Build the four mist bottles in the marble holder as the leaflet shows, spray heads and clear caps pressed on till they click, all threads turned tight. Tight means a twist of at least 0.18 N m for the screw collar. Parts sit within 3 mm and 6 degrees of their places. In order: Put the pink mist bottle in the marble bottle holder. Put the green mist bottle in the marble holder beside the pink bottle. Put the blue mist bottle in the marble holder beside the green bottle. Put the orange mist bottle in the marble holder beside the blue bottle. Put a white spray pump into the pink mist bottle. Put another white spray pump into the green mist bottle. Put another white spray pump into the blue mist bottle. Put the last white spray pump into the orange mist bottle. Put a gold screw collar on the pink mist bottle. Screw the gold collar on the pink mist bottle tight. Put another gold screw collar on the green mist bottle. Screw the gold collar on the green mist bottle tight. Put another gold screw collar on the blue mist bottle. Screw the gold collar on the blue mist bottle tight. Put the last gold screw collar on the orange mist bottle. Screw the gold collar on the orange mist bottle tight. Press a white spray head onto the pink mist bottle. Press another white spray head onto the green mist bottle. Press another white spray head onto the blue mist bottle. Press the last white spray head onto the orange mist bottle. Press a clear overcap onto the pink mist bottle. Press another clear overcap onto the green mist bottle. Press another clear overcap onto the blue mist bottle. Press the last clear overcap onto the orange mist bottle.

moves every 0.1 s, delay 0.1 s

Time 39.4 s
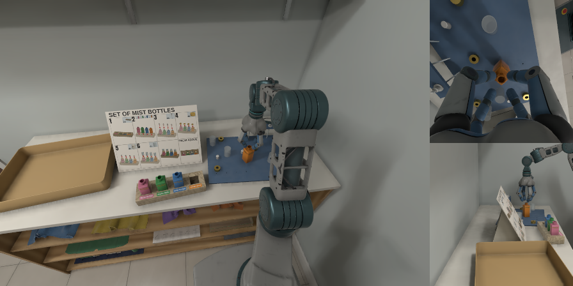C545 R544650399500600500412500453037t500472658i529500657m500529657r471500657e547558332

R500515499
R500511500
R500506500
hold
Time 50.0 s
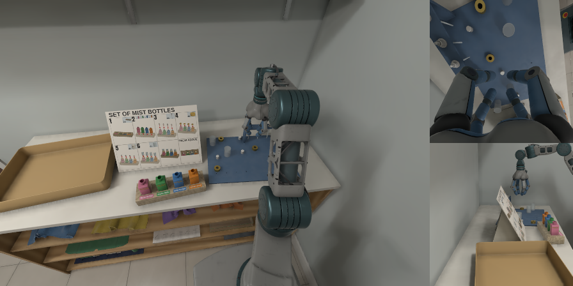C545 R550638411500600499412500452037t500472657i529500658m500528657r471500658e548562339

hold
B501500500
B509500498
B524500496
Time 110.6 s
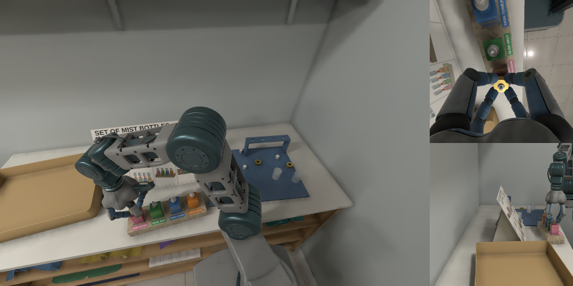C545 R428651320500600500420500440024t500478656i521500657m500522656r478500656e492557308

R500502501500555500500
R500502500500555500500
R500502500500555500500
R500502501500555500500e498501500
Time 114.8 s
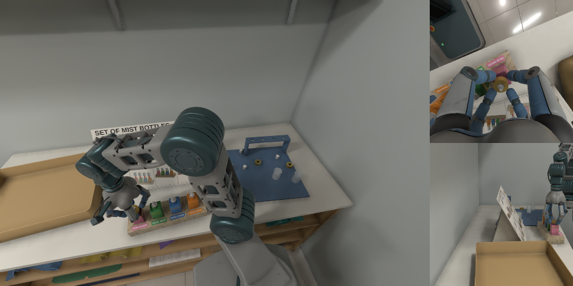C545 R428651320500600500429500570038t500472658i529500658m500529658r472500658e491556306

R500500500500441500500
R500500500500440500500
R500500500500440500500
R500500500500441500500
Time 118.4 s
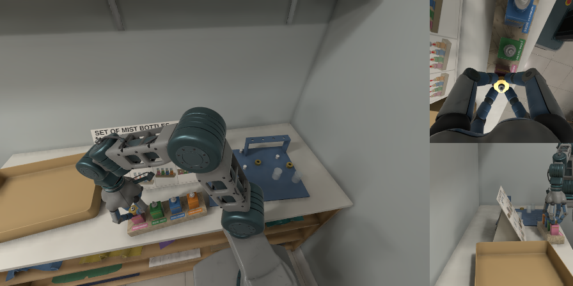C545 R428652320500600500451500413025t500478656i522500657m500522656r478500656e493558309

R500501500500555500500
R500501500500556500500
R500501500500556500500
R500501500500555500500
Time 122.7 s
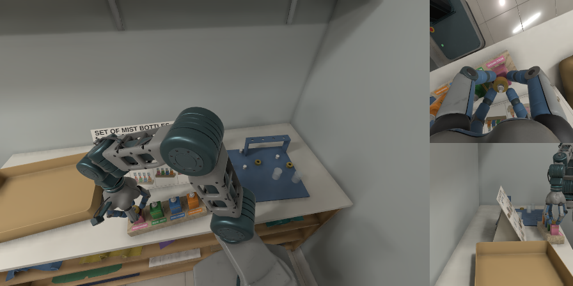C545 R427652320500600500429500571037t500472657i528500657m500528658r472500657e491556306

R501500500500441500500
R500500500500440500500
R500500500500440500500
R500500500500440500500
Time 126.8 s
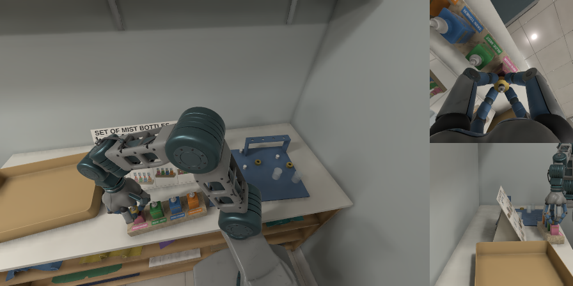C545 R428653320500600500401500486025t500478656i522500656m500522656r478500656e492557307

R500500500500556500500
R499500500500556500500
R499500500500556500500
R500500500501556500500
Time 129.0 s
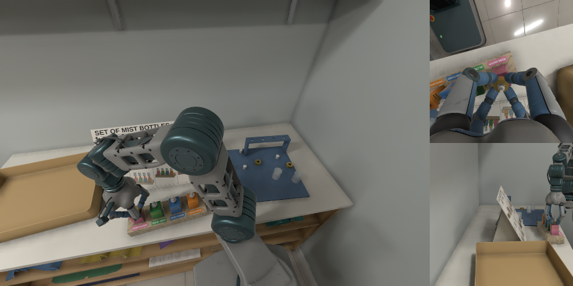C545 R428653320500600500436500576025t500477656i523500656m500521656r478500656e491556306

R500500500500504500500i483498491r516498492
R500500500500505500500i483498491r516498492
R500500500500505500500i483498492r516498492
R500500500500505500500i483498491r516498492
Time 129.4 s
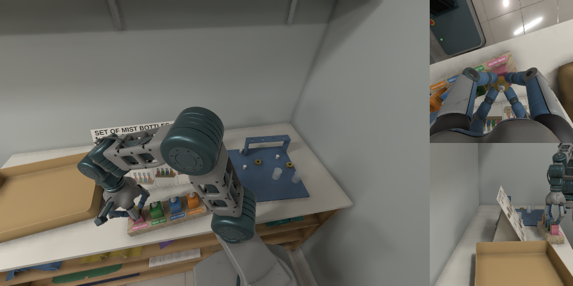C545 R428653320500600499440501580025t500477656i523500656m500521656r478500656e491556306

R500500500500505500500i483498491r516498492
R500500500500499500500i483498491r516498492
Ri483498491r516498492
Ri483497492r516497492
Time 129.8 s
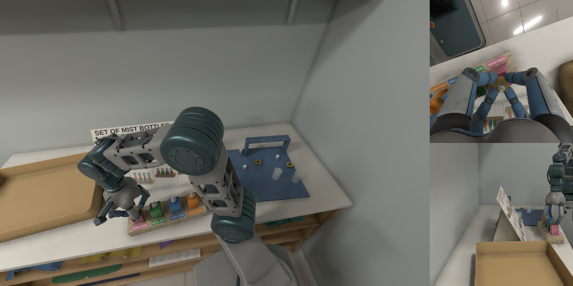C545 R428653320500600499440501580025t500477656i523500656m500521656r479500656e491556306

Ri483497492r516497492
Ri483497492r516497492
Rt500508497i488498494m500489495r511498495
Rt500502499i496499499m500497499r503499499
Rt500499500i501500500m500501500r499500500
Rt500497500i503500500m500503500r497500500
Rt500495500i505500500m500506500r494500500
Rt500493500i508500500m500509500r491500500
Ri506500501m500507501r493500501
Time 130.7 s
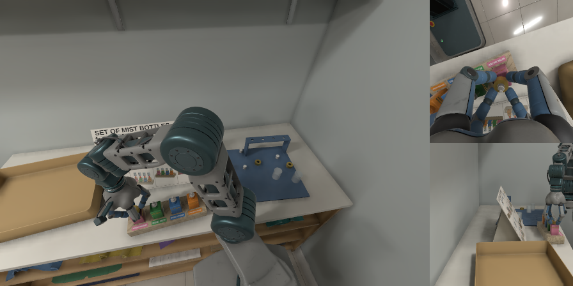C545 R428653320500600499441501580038t500471657i529500657m500528656r472500656e491556306

Rt500497501
R500497500m500502501
R500487500500499500500
R503476502500498500500
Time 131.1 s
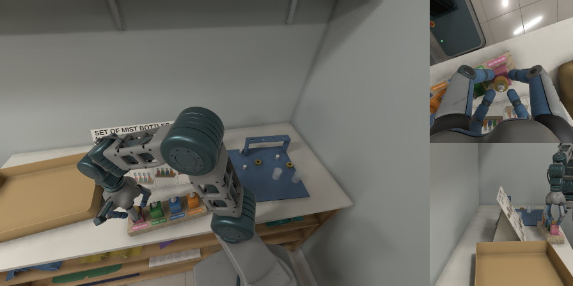C545 R428650320500600499440501580045t500468658i532500657m500532657r468500657e492556306

R514470510500495500500r499500500
R526470520500491500500
R536476527500490500500
R541482530500491500500
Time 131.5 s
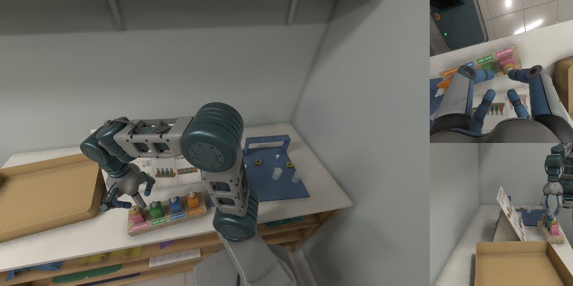C545 R437639327499600500432500573045t500468658i532500657m500532658r468500657e504553306

R544484533500491499500
R546484536500490499500
R547485539500489499500
R548486542500489499500
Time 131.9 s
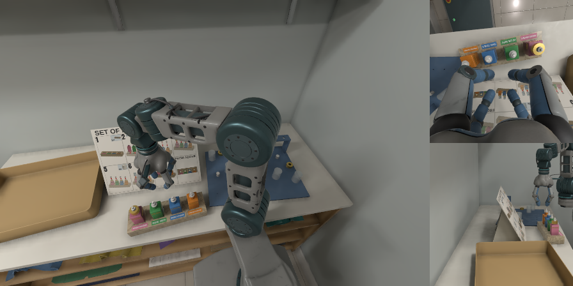C545 R457632342500600500422500562045t500468658i532500657m500532658r467500657e519552308

R547487545500489500500
R545489547500489500500
R544492548500489499500
R541494550501489499500
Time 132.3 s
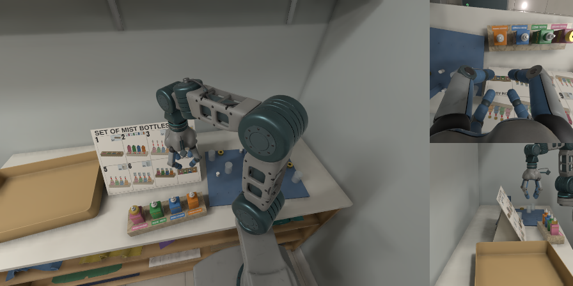C545 R477627362500600499412500548045t500468658i532500657m500532658r467500657e527552311

R539497553501488500500
R537500555501488500500
R535504556500488500500
R533509555501488500500
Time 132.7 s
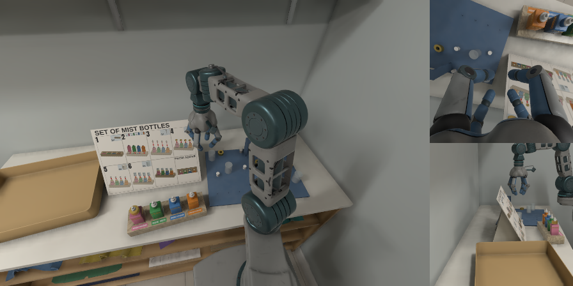C545 R493627384500600499405500532045t500468658i532500657m500532658r467500657e529555323

R530519552501487500500
R526528547501487500500
R521538538501492500500
R515544528502497500500
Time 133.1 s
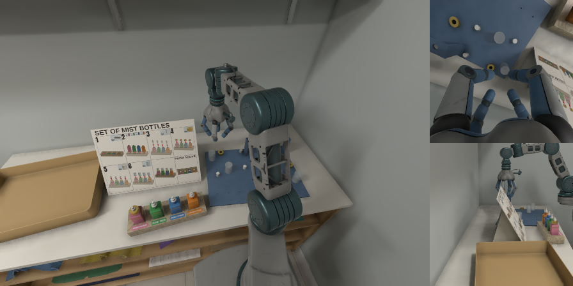C545 R506638404499600498401500515045t500468658i532500657m500532658r467500657e530561338

R510548519
R506548512
R502541507
R500531503
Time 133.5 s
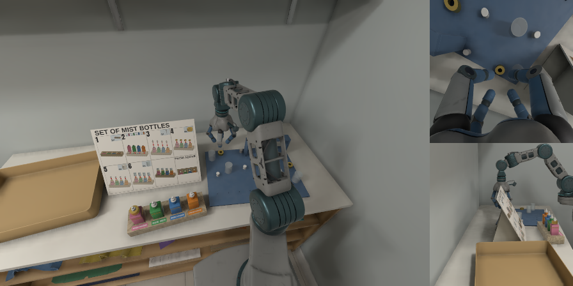C545 R509657410500600499401500515045t500468658i532500657m500532658r467500657e530567345

R499520501
R499513500
R499508500
R500505500
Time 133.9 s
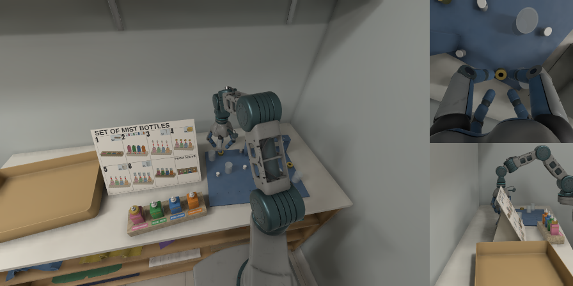C545 R509663410500600500401500515045t500468658i532500657m500532658r467500657e529569348

hold
hold
hold
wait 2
R500508500
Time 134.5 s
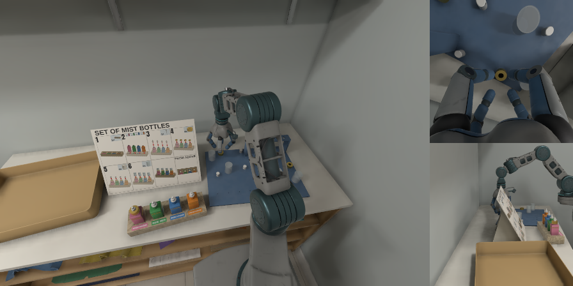C545 R509664410500600500401500515045t500468658i532500657m500532658r467500657e529569348

R500516500500500499500
R500521499
R500520499
R500516500
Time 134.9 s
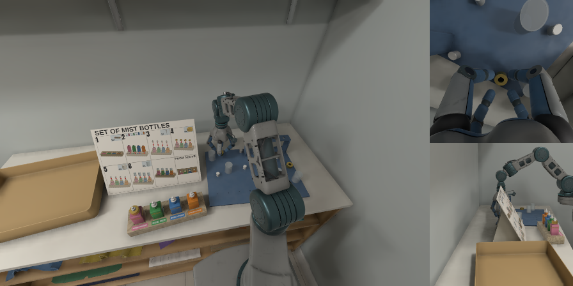C545 R509672410500600500401500515045t500468658i532500657m500532658r467500657e528571350

R500512500
R500507500
hold
hold
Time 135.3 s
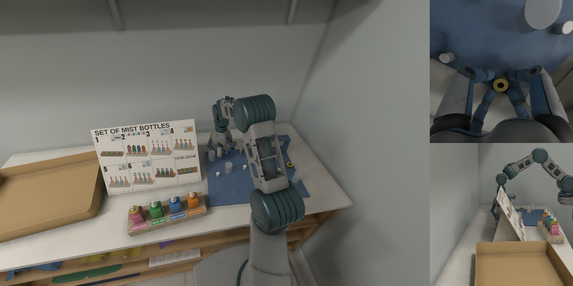C545 R509675410500600500401500515045t500468658i532500657m500532658r467500657e528573351

hold
Rt500512500i488500500m500488500r511500500
hold
Rt500512500i488500500m500487500r512500500
Rt500501500i494500500m500499500r505500500
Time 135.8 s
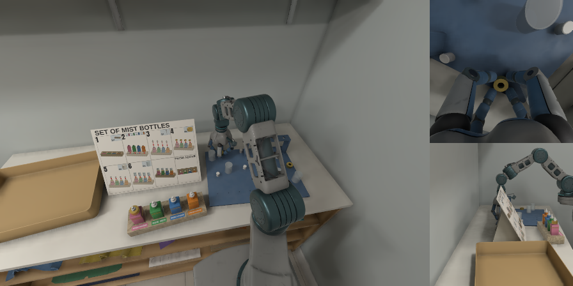C545 R509675410500600500401500515027t500477658i523500658m500524658r476500658e528572351

Rt500504497i495500497m500494496r504500497
Rt500510494i487500492m500485492r512500493
Rt500515492i480500488m500478488r520500489
Ri479500489m500478489r520500490
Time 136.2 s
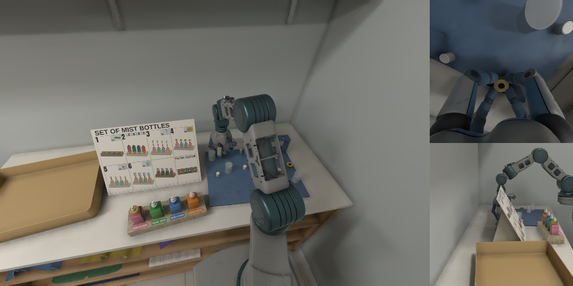C545 R509675410500600500401500515025t500479657i521500657m500523657r477500657e528573351

R500493500500497500500i480500490
R500482500500493500500m500478489
R499470497500487500500
R497459494499480500500
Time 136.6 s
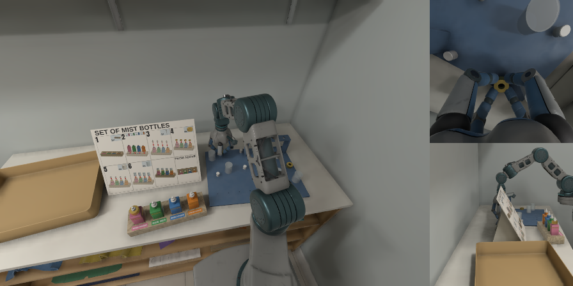C545 R509670410500600500400500508024t500479657i521500657m500522657r477500657e529570348

R494455489499475500500
R491457484500473500500
R489461477500473500500
R486465470499472500500
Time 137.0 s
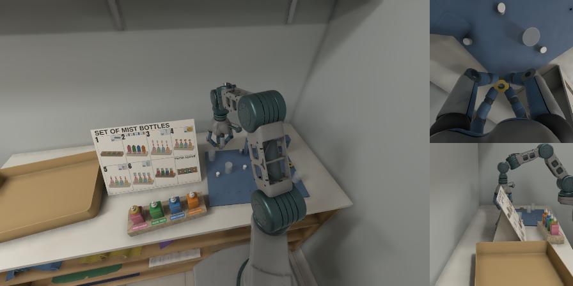C545 R506652405500600501404500472024t500479657i521500657m500522657r477500657e530563339

R482470463499471500500
R478474454499470500500e508486468
R474478448499469500500
R472481445499468500500
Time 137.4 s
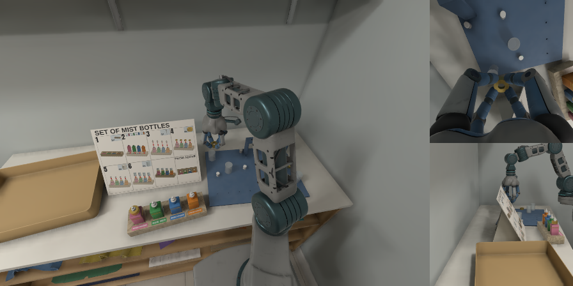C545 R498639388500600501425501434024t500479657i521500657m500522657r477500657e533556325

R468485445499468500500
R465488445499468500500
R463490446499468500500
R460492448499468500500
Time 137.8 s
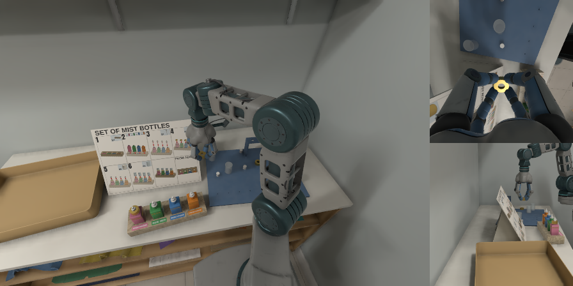C545 R484633365500600501463501407024t500479657i521500657m500522657r477500657e534553314

R459494450499469500500
R459497453499471500500
R459499457499472500500
R459500461499474500500
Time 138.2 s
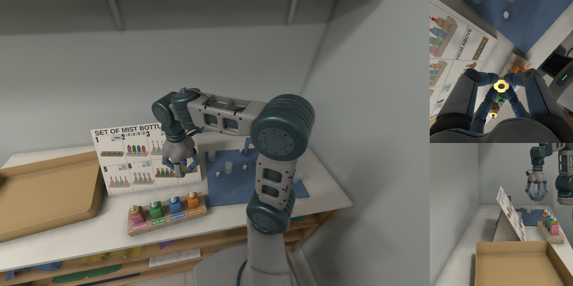C545 R467631344500600501507501400024t500479657i521500657m500522657r477500657e528553311

R460501464499475500500
R461502466499476500500
R467505471500480500500
R477510480500485501500
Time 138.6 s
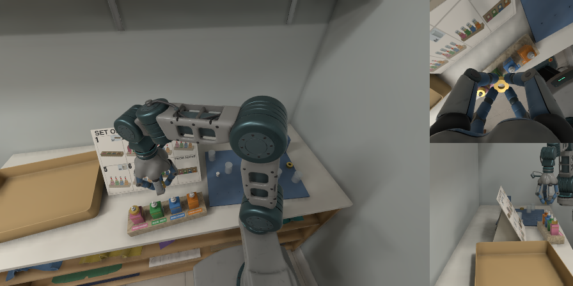C545 R450632329501600500542500409024t500479657i521500657m500522657r477500657e516554310

R487512489500491501500
R495511495
R498508498
R500506499
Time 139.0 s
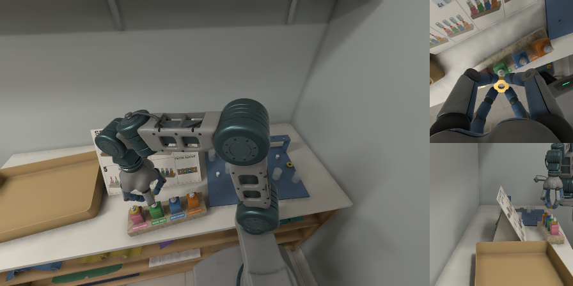C545 R445636325501600500552500415024t500479657i521500657m500522657r477500657e513554310

hold
hold
hold
R500500501
hold
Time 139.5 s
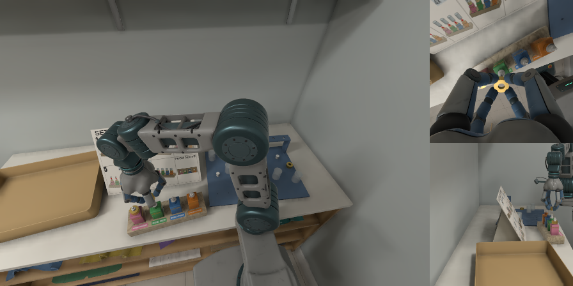C545 R444637325500600500552500414024t500479657i521500657m500522657r477500657e512554310

hold
hold
Rt500513495i480501490r520501490
hold
hold
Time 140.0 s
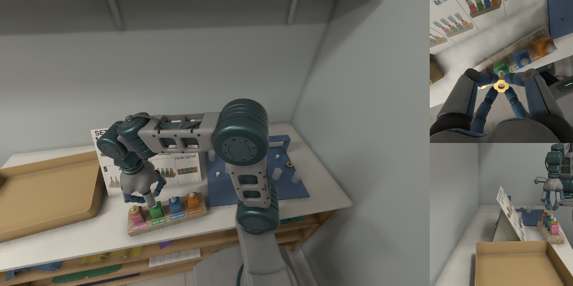C545 R444638325500600500552500414024t500479657i521500657m500522657r478500657e512554310

R501509500
R501518500
R501522500
R501520500
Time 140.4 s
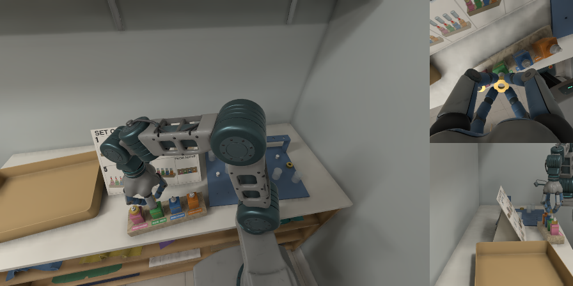C545 R445644325500600500552500414024t500479657i521500657m500522657r478500657e511555310

R501516500
R500511500
R500507500
R500505500500501500500
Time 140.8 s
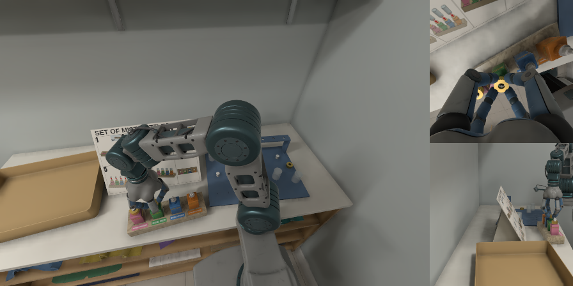C545 R445649325500600500552500414024t500479657i521500657m500522657r478500657e509556311

R500503500500511500500
R500501500500524500500
R500501500500536501500
R500501500500545500500
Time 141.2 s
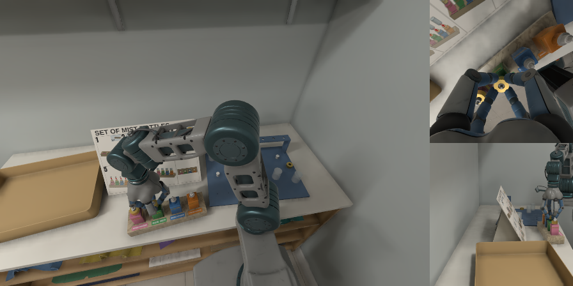C545 R445650325500600500522500403024t500479657i521500657m500522657r478500657e509556311

R500502500500552500500
R500503500500557500500
R500502500500558500500
R499502500500558500500
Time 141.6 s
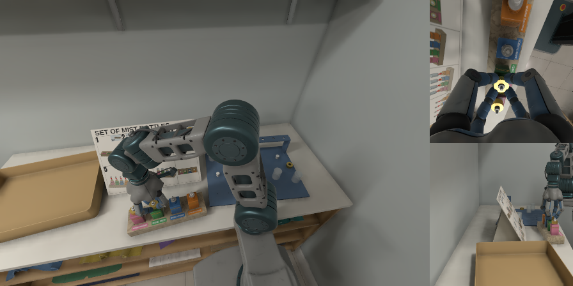C545 R444651325500600500445500416024t500479657i521500657m500522657r478500657e508555311

R499502500500558500500
R500502500500557500500
R500502501500557500500e499502501
R499502501500558500500
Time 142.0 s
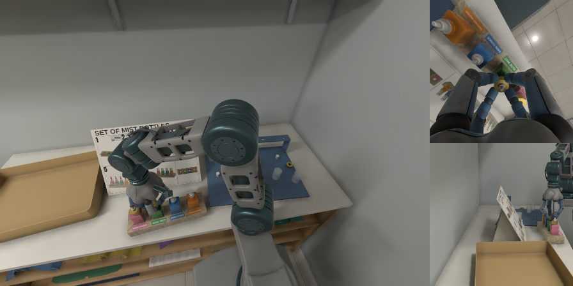C545 R445651325500600500403500475024t500479657i521500657m500522657r478500657e508555310

R500502500500558500500
R499502500500557500500
R499502501500557500500
R500502501500558500500
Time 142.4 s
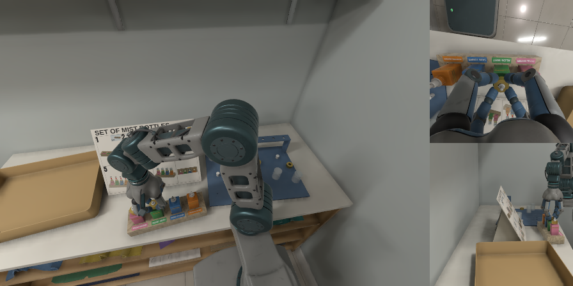C545 R444651325500600500424500565024t500479657i521500657m500522657r478500657e507554310

R500502501500558500500
R500502500500557500500
R500502500500557500500
R500502501500558500500
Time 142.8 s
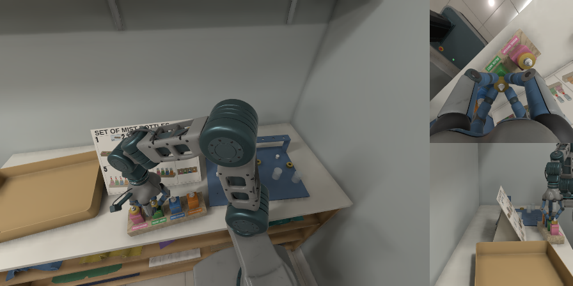C545 R444651325500600500498500600024t500479657i521500657m500522657r478500657e507554309

R500502501501558500500
R500502500501557500500e499500500
R500502500500557500500
R500502501500557500500
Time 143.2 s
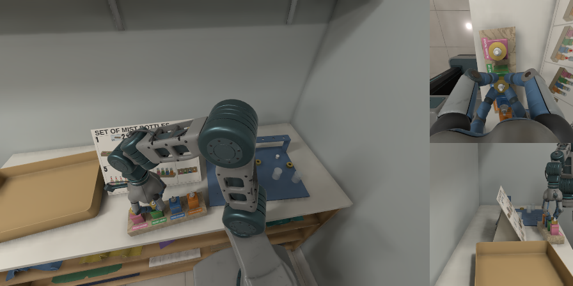C545 R444651325500600500574500568024t500479657i521500657m500522657r478500657e507554308

R500502500500558500500
R500502500500554500500
R500501500500534500500t500513494i480501490r520501490
hold
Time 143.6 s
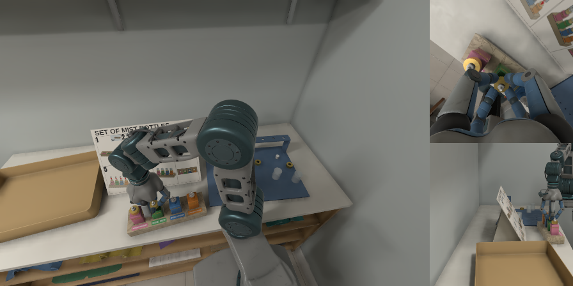C545 R444651325500600500600500503024t500479657i521500657m500522657r478500657e506553307

R500501500500502499500i480501490r520501490
Ri480501490r520501490
Ri480501490m499478488r520501490
Rt500510495i485501493m500483492r515501493
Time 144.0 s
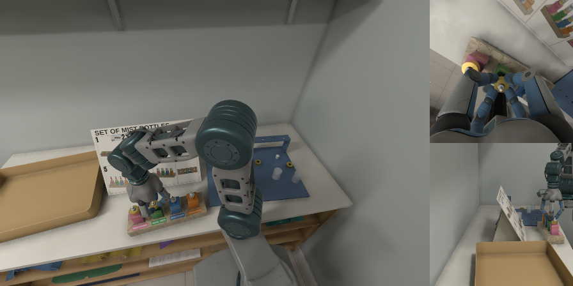C545 R444651325500600500600500501026t500478657i522500657m500523658r477500657e506553307

Rt500503499i495500498m500494498r505500498
Rt500499500i501500500m500501500r499500500
Rt500497500i503500500m500503500r497500500
R500502500t500495500i505500500m500505500r495500500
Rt500494500i506500500m500505500r494500500
Ri504500500r497500500
Rt500498500m500501500
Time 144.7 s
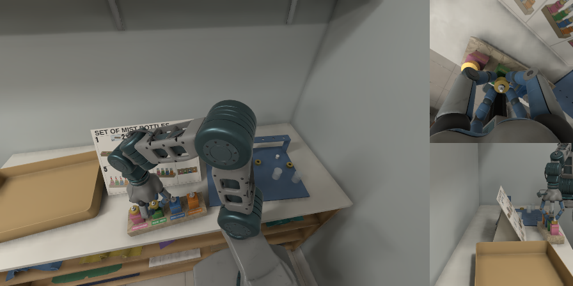C545 R444652325500600500600500501037t500472658i527500657m500528658r471500657e506553307

R500499500500496500500
R500499500500475500500
R500500500500453501500
R500500500500442501500
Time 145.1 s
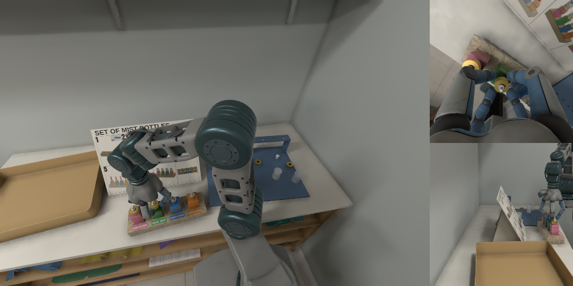C545 R444651325501600500599499516038t500471658i528500657m500529658r471500657e506553307

R500500500500440500500
R500500500500440500500
R500500500499440500500
R501499500499440500500
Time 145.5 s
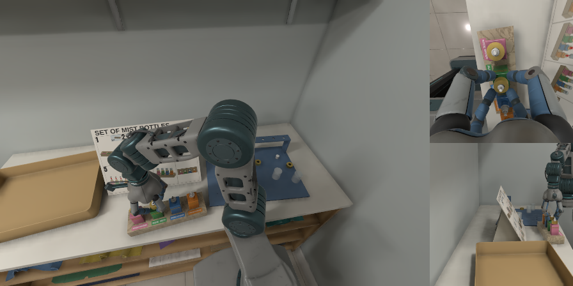C545 R444651325500600500552500586038t500471658i528500657m500529658r471500657e507554308

R500500500500440500500
R500500500500440500500
R500500500500440500500
R500500501500440500500
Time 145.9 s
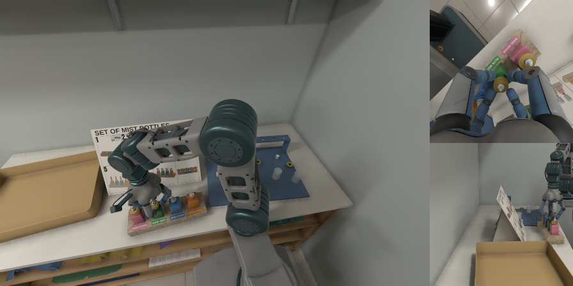C545 R445651325500600500456500590038t500471658i528500657m500529658r471500657e507554309

R500500500500440500500
R500500500499440500500
R500499500499440500500
R500499500500440500500
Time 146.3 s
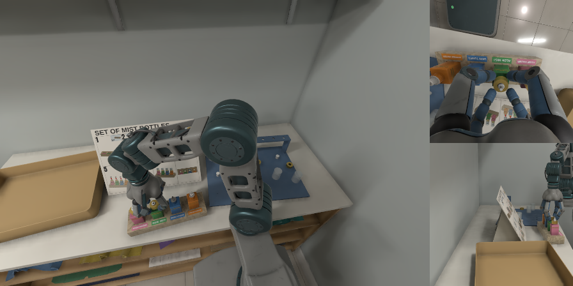C545 R444651325500600500403500523038t500471658i528500657m500529658r471500657e508555310

R500500499500440500500
R500500500500440500500
R501500501500440500500
R501500500500441500500
